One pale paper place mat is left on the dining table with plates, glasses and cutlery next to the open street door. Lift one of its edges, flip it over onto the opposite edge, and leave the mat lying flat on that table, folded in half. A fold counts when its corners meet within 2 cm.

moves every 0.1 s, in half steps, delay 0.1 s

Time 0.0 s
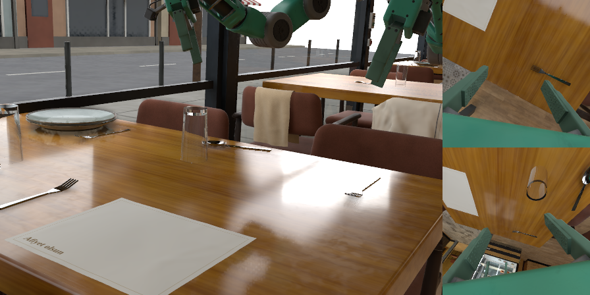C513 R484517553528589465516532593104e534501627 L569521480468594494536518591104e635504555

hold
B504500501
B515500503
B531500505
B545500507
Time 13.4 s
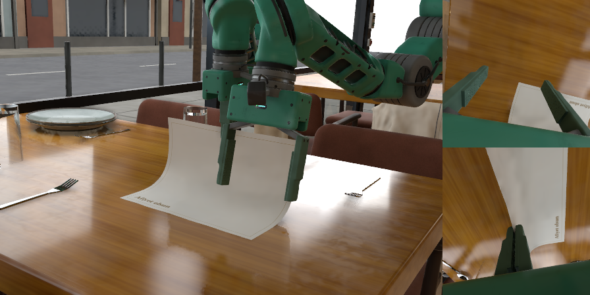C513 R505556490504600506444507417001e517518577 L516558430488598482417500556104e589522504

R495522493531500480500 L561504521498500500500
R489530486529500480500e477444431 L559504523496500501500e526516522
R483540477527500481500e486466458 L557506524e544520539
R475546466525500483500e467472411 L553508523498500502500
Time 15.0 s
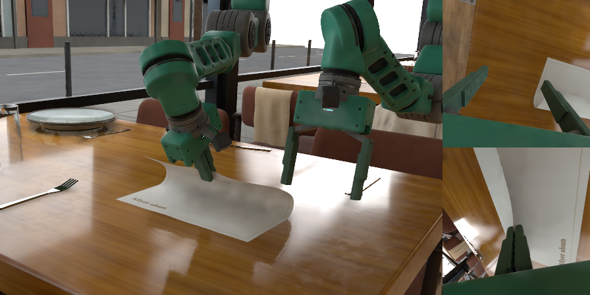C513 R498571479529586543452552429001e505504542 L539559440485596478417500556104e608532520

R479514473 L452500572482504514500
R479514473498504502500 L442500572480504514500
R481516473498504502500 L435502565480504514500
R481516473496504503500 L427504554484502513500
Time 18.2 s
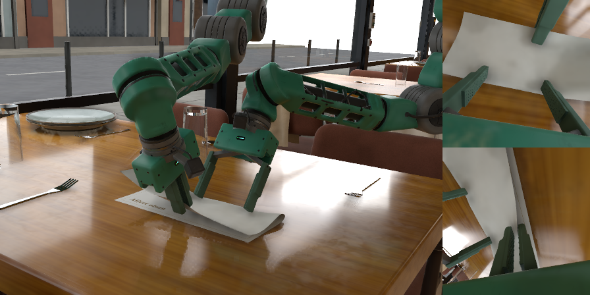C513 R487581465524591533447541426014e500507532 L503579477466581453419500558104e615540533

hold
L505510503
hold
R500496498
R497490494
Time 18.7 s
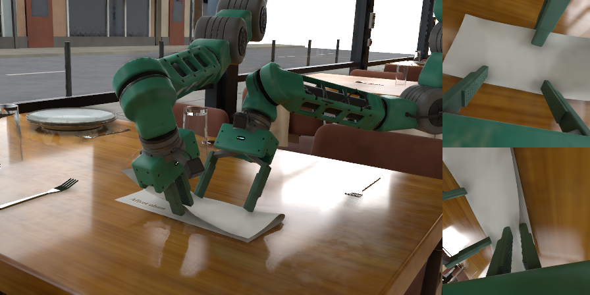C513 R487581465524591534447541426015e500507533 L503579477466581453419500558104e615540533

R493476495498500502534
R492460500495500505500
R485440507489500508500 L505502503
R474424515482500512500 L503488504
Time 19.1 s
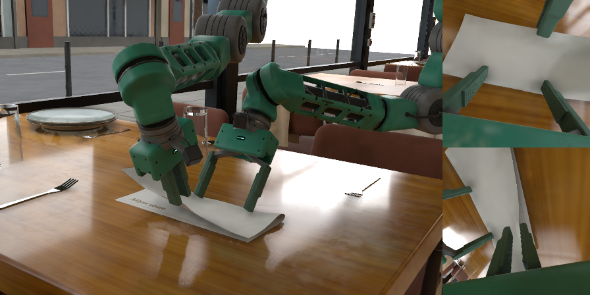C513 R485575464522593531446538425016e500506533 L503579477466581453419500559104e615540533

R462416525478500514500 L511470496505500495500
R454416537477500519500 L523450483511500492500
R447420544475500519500 L541464470516500489500
R447428555475500519500 L554500463520500486500
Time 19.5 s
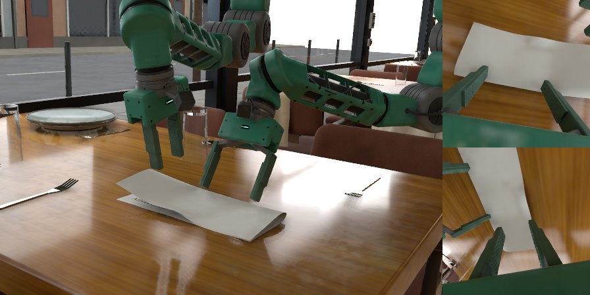C513 R477558470511598515442519421049e502510546 L506573476469585457419500559104e615539532

R445436563477498517500 L551532468518498486500
R444446570481498516500 L527538483511498492500
R441452574481500516500 L507532495
R441460578481500516500e516518576 L500526500
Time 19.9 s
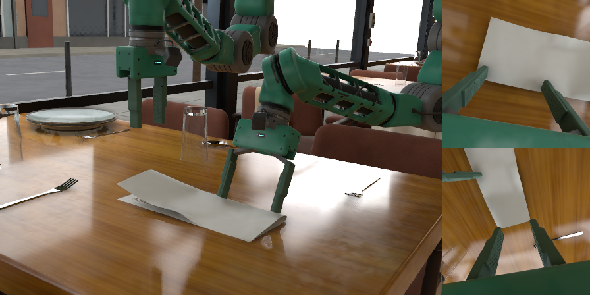C513 R466545482499600498442498419049e505514562 L514578470475591466419500558104e614538531

R444468582483500515500 L500520502
R443476584482500514500
R446482579484500513500 L500504502
R454490568488500510500 L500490502
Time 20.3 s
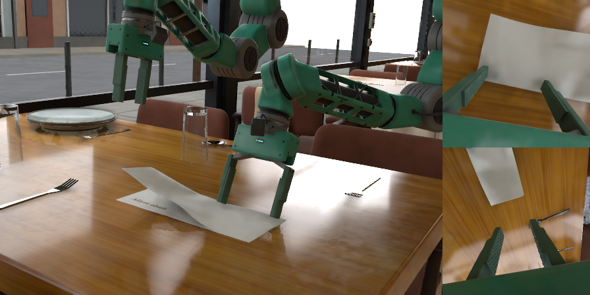C513 R455539499489598484443481420049e508518577 L514580470475590465419500558104e615538531

R468492547491500508500 L490472510
R484498523 L468456522502500498500
L444458537504500497500
L426470550506500497500
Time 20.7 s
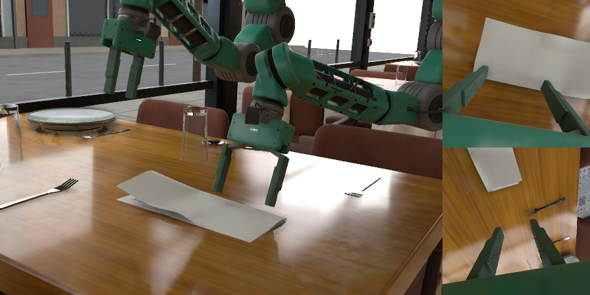C513 R449538507485597479444474421049e511522584 L511574474476591467419500558104e612538530

L417486558506500497500
L414498563506500497500
L416512561504500497500
L418520560506502497500
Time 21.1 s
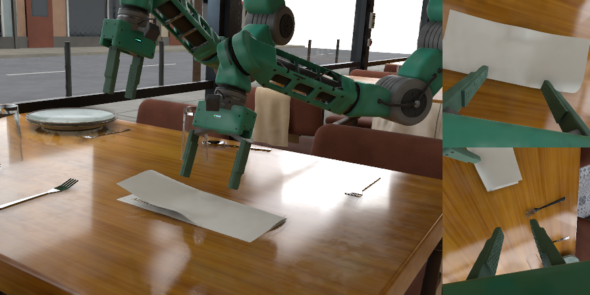C513 R449538507485597479444474421049e511522584 L496571484478593469419500558104e598535528

L437530546506502497500
L466534525
L491538508
L502532502
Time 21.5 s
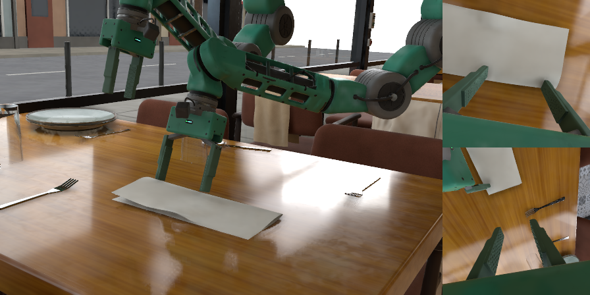C513 R449538507485597480444474421049e511522584 L483577493480594472419500558104e588532528

L502522500
L500512500500500500500
hold
hold
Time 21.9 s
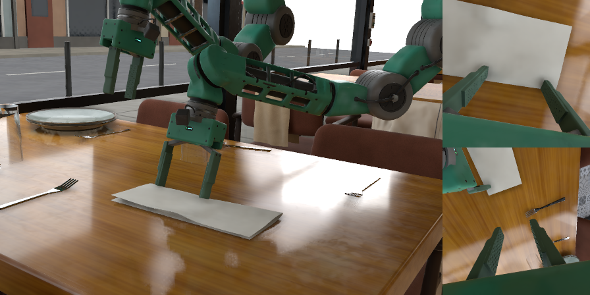C513 R449538507485597480444475421049e511522584 L483580493480594472419500558103e588532528

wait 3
L504498499
L506482501
L510456500502500500500
L514434501
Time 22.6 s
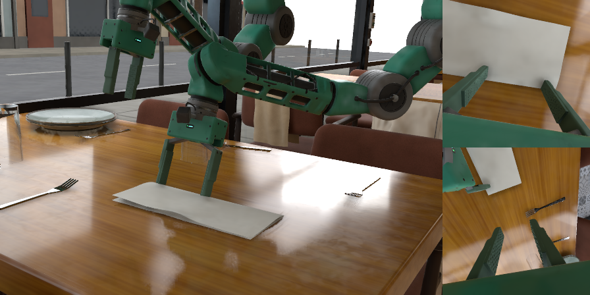C513 R449538507485597480444475421049e511522584 L483579493480594472419500558104e588532528

L531422502
L546420506
L561422509
L569426509
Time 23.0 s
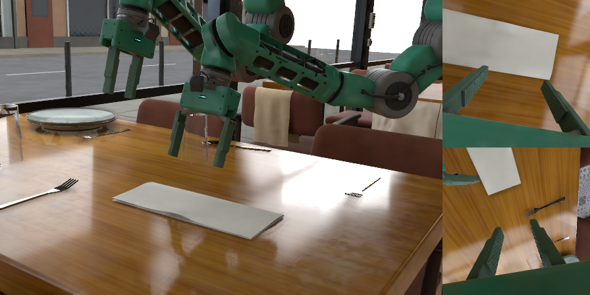C513 R449538507485597479444475421049e511522584 L490562494479594473419499559104e591531528

L571432511
L573434511
L565444510
Re500502500 L552456507e532484506
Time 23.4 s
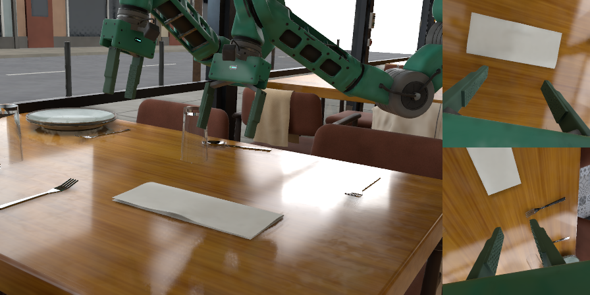C513 R449538507485597479444475421049e511522584 L503550496479594473419499559104e600531530

L529474503
L513490502
hold
L500500500
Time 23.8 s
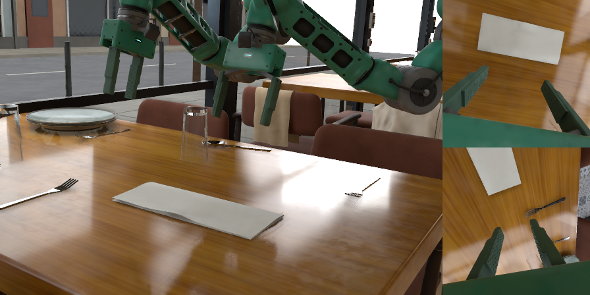C513 R449538507485597479444475421049e511522584 L510544497480594473419499559104e605529531

hold
hold
hold
hold
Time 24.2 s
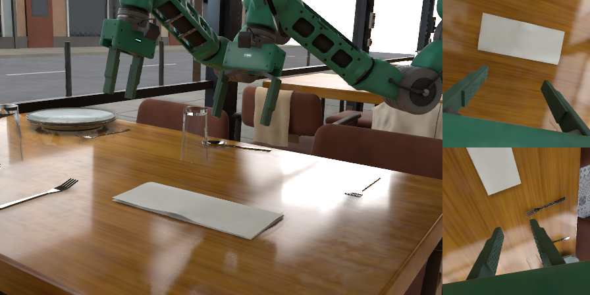C513 R449538507485597480444475421049e511522584 L510544497480594473419500559104e604529531

hold
hold
hold
hold
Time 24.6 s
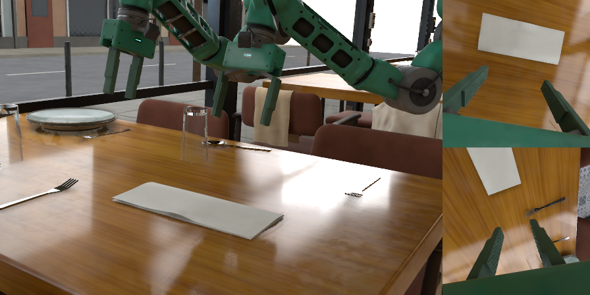C513 R449538507485597480444475421049e511522584 L510544497480594473419500558104e604529531

done
